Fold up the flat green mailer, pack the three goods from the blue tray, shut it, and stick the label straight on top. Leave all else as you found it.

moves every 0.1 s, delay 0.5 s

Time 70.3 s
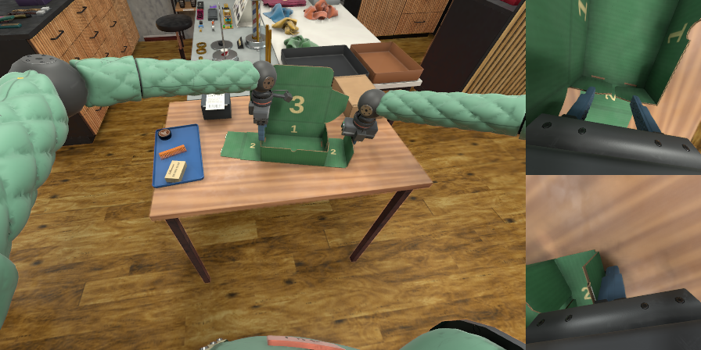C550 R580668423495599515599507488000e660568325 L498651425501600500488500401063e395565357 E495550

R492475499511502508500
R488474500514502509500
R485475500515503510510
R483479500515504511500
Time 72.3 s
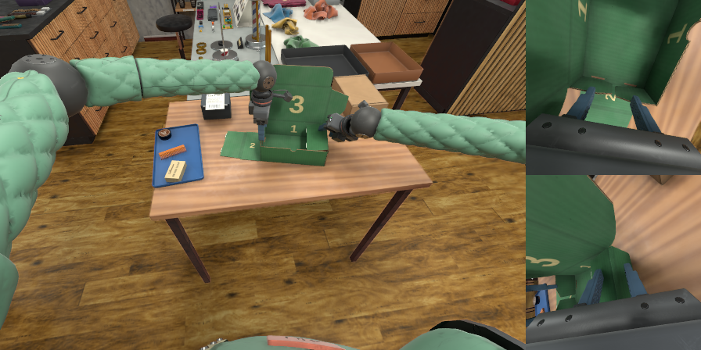C550 R555651426473571565589544489038e666576316 L498651425501600500488500401063e395565358 E495550

R499505500499500492500
R499509500498500485500
R501510500498500481500
R505510499497500480506
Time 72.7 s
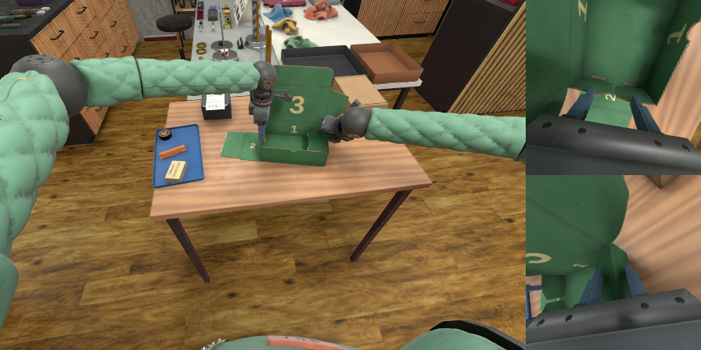C550 R555653426480574565593534489038e664576319 L499651425501600500488500401063e395566357 E495550

R508510498497500480500e482497521
R510509498498500480500e482498520
R510506498498500480500e480498521
R509506498497501480500e479500521
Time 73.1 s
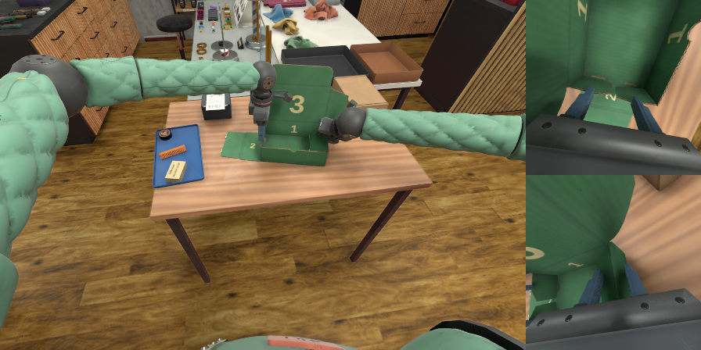C550 R555655426491577563597521489038e659576325 L498651425501600501488501401066e395565358 E495550

R508506498497501480500e477500522
R507507498497501481500e477501521
R505507499498501486500
R503507499499500491494
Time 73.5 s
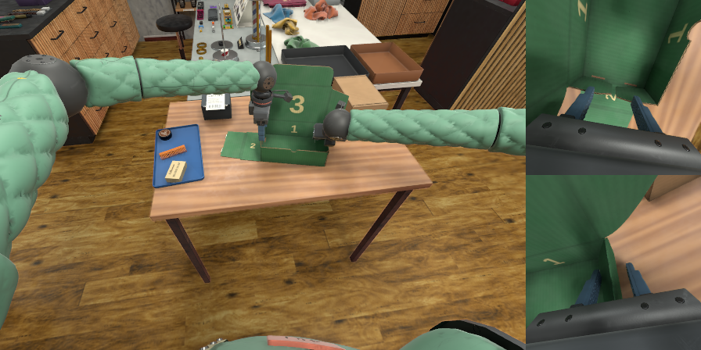C550 R558659426510578561599496489045e655575330 L499651425501600501488501401066e395565357 E495550

R503506499
R502506499
R503507499
R503509499
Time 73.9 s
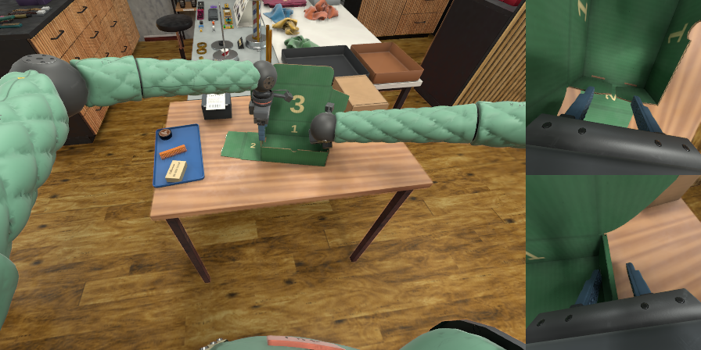C550 R560661425531575559595470489046e648574338 L499651425501600501488501401066e395565357 E495550

R503511499
R503512499
R503513500
R503514500
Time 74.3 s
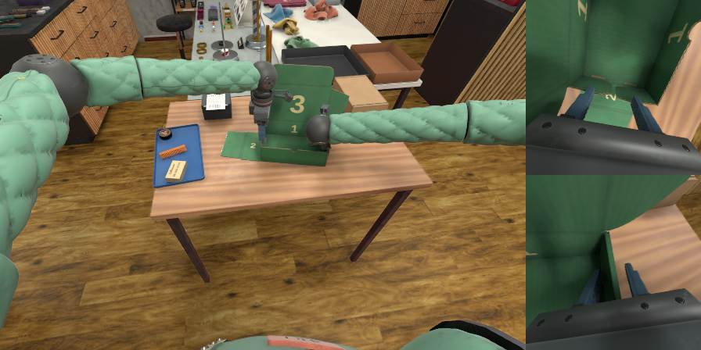C550 R561662425535574558593463490041e646574340 L499651425501600501488501401066e396565358 E495550

R504514500
R504513500502501498500
hold
hold
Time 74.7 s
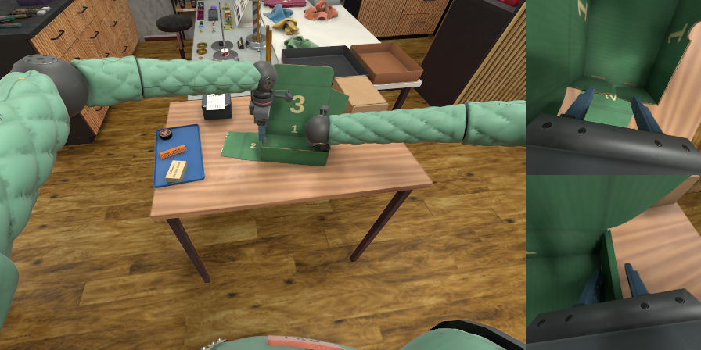C550 R561663426535574557593464490041e645575340 L499651425501600501488501401066e396566358 E495550

L499502497499500500494
L498494498499498500460
L493485498500493500460
L487478500500486500460
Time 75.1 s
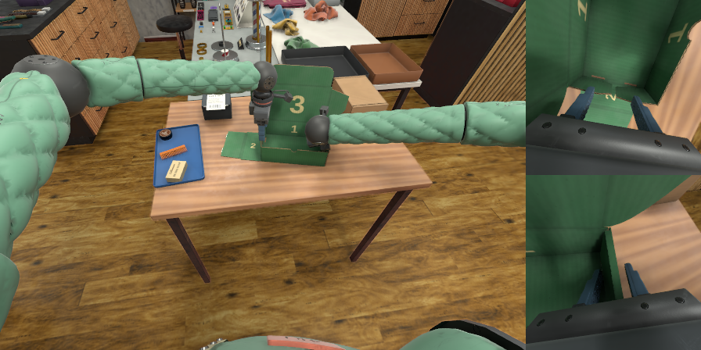C550 R560664426535575556593464491041e645575341 L499651426501600501488501401066e396566358 E495550

L478480503500476500468e487490496
L471486506500468500500e485493495
L468494509500464500500e483499493
L469500509500465500500e486504494
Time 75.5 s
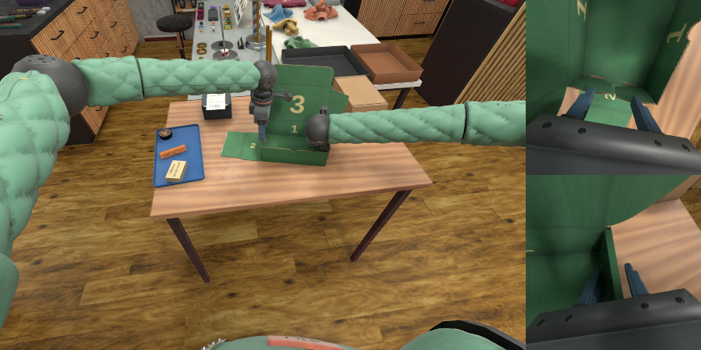C550 R560664425535576555593464491040e645575341 L499651425500600500489500401054e396565358 E495550

L468502510500464500500e488506495
L468503509500464500500e487506494
L467506510500464500500e487508493
L467511510500464500500e491510495
